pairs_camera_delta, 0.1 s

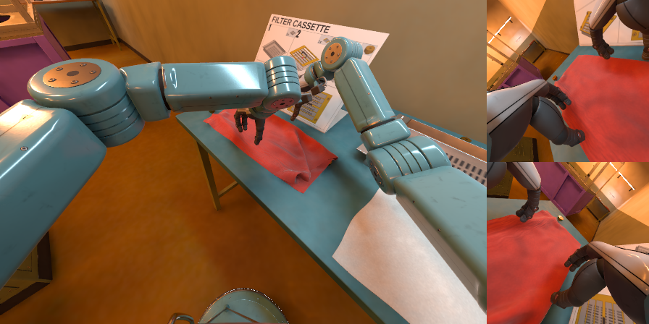R 142 -173 572, -1 64 77, -74 -52 42, 58, tips 15 10 124, 21 83 125, 4 83 125. L 20 -86 500, 0 63 77, 53 65 -54, 58, tips 15 -10 124, 21 -83 125, 4 -83 125. Base. Head 0 50. Camera 379, 0 -64 -77

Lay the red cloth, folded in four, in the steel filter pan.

R: position x=+0 y=+1 z=+2 grip=+1 thumb thumb_x=+0 thumb_y=+0 thumb_z=+0 index index_x=+0 index_y=+0 index_z=+0 middle middle_x=+0 middle_y=+0 middle_z=+0 | L: position x=+0 y=+1 z=+1 rotation rx=+0.0 ry=-0.3 rz=-0.4 grip=+1 thumb thumb_x=+0 thumb_y=+0 thumb_z=+0 index index_x=+0 index_y=+0 index_z=+0 middle middle_x=+0 middle_y=+0 middle_z=+0 | head pan=-0.2 tilt=+0.0
